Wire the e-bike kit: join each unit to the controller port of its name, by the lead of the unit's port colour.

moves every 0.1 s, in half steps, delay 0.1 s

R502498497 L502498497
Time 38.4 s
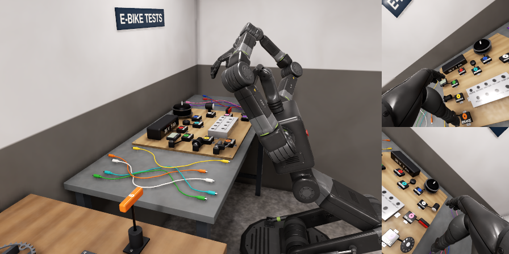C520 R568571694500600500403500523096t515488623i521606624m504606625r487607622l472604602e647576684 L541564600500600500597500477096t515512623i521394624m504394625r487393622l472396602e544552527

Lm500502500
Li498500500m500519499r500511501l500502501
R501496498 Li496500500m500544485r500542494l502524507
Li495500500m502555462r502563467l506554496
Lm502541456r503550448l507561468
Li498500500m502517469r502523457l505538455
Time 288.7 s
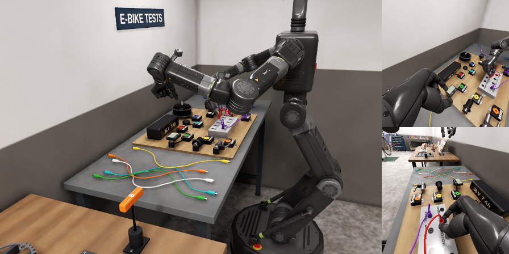C520 R534620627533584458422500438002t516534625i516556626m507545562r490543556l478542551e592567716 L480574548545582535563500422010t515471625i515436626m506456574r490460566l479461560e543561494

hold
hold
hold
hold
hold
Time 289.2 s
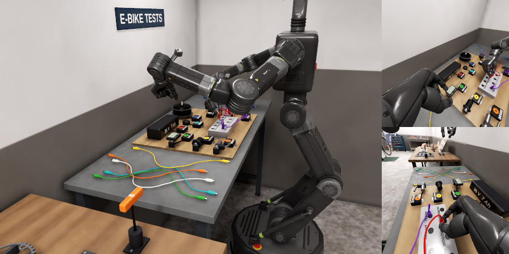C520 R534620627533584458422500438002t515534624i516556626m507545562r490543556l478542551e592567716 L480574548545582535563500422010t515471625i515436626m506456574r490460566l479461560e543561494

Rt502516495i503484494
Rt501514495i502486494
hold
hold
hold
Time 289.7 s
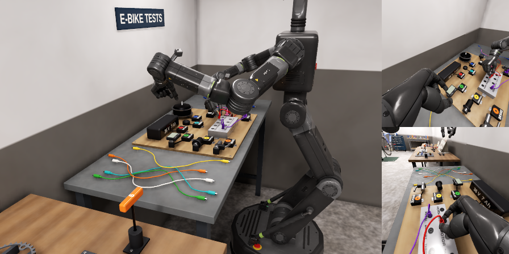C520 R534620627533584458422500438002t514534624i516555625m507545562r490543556l478542551e592567716 L480574548545582535563500422010t515471625i515436626m506456574r490460566l479461560e543561494

hold
hold
hold
hold
hold
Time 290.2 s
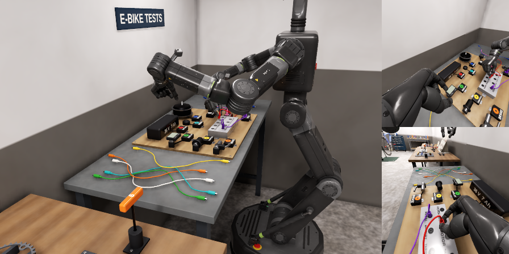C520 R534620627533584458422500438002t514534624i516555625m507545562r490543556l478542551e592567716 L480574548545582535563500422010t515471625i515436626m506456574r490460566l479461560e543561494

hold
hold
hold
Rt503515495i502487495
hold
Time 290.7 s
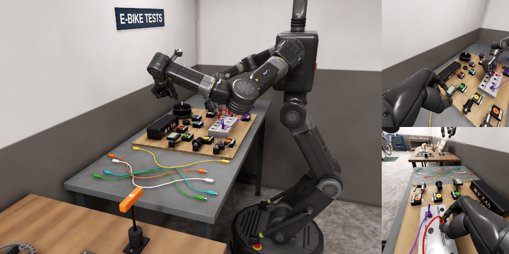C520 R534620627533584458422500438002t514534624i516555625m507545562r490543556l478542551e592567716 L480574548545582535563500422010t515471625i515436626m506456574r490460566l479461560e543561494

hold
hold
hold
hold
hold
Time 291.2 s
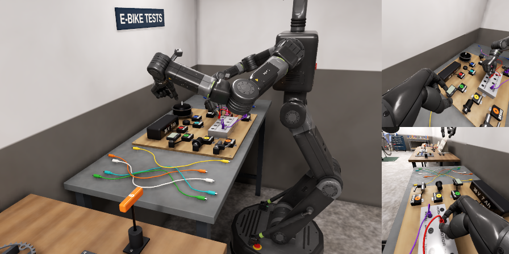C520 R534620627533584458422500438002t515534624i516555625m507545562r490543556l478542551e592567716 L480574548545582535563500422010t515471625i515436626m506456574r490460566l479461560e543561494

hold
hold
hold
hold
hold
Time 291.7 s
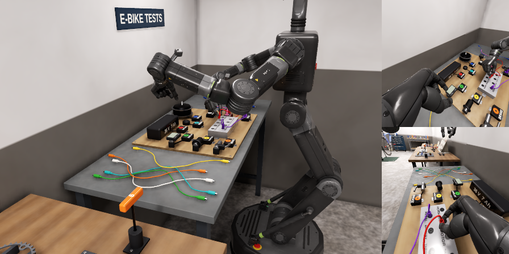C520 R534620627533584458422500438002t515534624i516555625m507545562r490543556l478542551e592567716 L480574548545582535563500422010t515471625i515436626m506456574r490460566l479461560e543561494

hold
hold
hold
hold
hold
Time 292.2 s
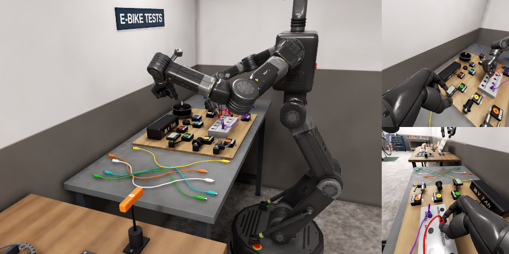C520 R534620627533584458422500438002t515534624i516555625m507545562r490543556l478542551e592567716 L480574548545582535563500422010t515471625i515436626m506456574r490460566l479461560e543561494

hold
hold
hold
hold
hold
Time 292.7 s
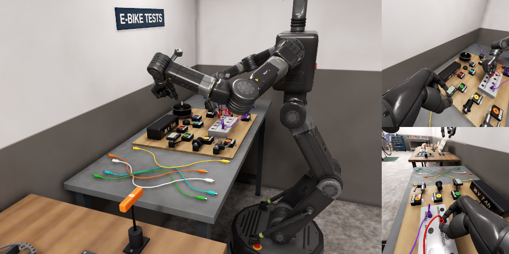C520 R534620627533584458422500438002t515534624i516555625m507545562r490543556l478542551e592567716 L480574548545582535563500422010t515471625i515436626m506456574r490460566l479461560e543561494

hold
hold
hold
hold
hold
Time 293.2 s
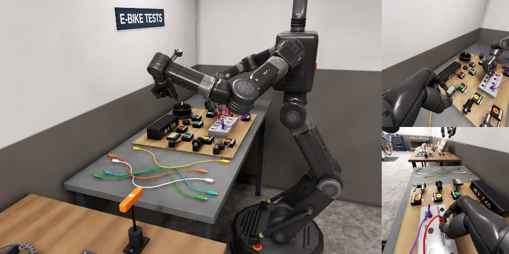C520 R534620627533584458422500438002t515534624i516555625m507545562r490543556l478542551e592567716 L480574548545582535563500422010t515471625i515436626m506456574r490460566l479461560e543561494

hold
hold
hold
hold
hold
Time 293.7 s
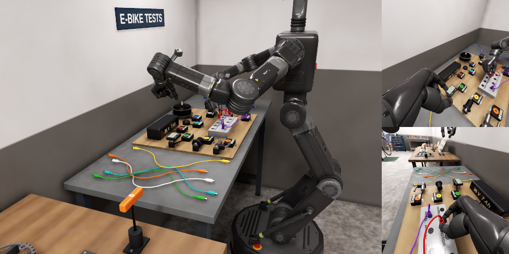C520 R534620627533584458422500438002t515534624i516555625m507545562r490543556l478542551e592567716 L480574548545582535563500422010t515471625i515436626m506456574r490460566l479461560e543561494

hold
hold
hold
hold
hold
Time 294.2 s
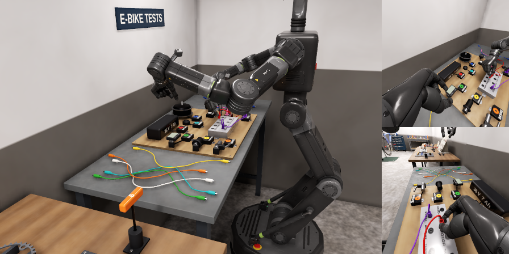C520 R534620627533584458422500438002t515534624i516555625m507545562r490543556l478542551e592567716 L480574548545582535563500422010t515471625i515436626m506456574r490460566l479461560e543561494

hold
hold
hold
hold
hold
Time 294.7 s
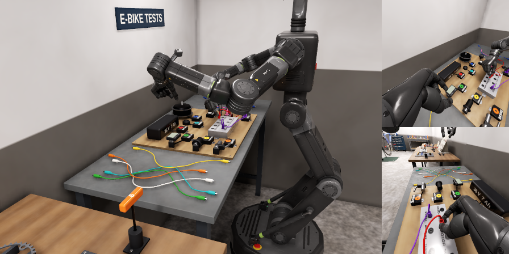C520 R534620627533584458422500438002t515534624i516555625m507545562r490543556l478542551e592567716 L480574548545582535563500422010t515471625i515436626m506456574r490460566l479461560e543561494

hold
hold
hold
hold
hold
